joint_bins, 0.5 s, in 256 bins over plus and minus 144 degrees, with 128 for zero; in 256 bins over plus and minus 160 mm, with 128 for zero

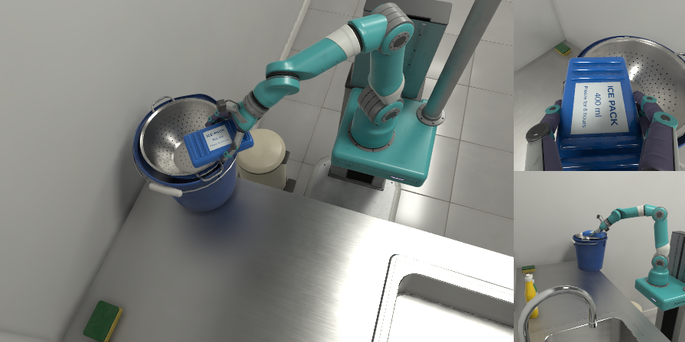R joints 46 2 100 -17 34 90, 383 -352 1220, 48 -59 -65, -76 -65 3, 88, tips 0 -52 124, 10 49 124, -10 51 125. Torso joints 581. Camera 837 -16 2074, -41 -22 -88, -34 94 -8

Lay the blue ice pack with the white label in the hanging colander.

134 140 114 130 131 123 174 128 128 128 128 128 128 128 128 128 128
